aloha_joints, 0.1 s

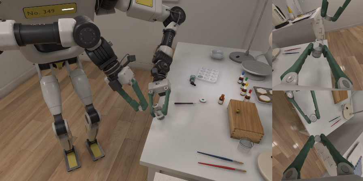R joints 123 -4 -93 81 -59 -18 -131, 622 183 177, 36 42 -83, 74 41 53, 22. L joints 72 69 -86 114 22 -8 -148, 611 280 96, 79 -54 -27, -60 -66 -44, 35. Torso joints 383. Camera 1101 -98 655, -71 39 -59, 48 88 1
[1.260, 1.198, -1.503, 1.981, 0.385, -0.134, -2.580, 0.28, 2.141, -0.072, -1.616, 1.411, -1.029, -0.315, -2.295, 0.18, 0.383]

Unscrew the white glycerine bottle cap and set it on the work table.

[1.222, 1.253, -1.495, 2.010, 0.420, -0.123, -2.482, 0.00, 2.111, -0.076, -1.589, 1.392, -1.038, -0.345, -2.174, 0.01, 0.383]
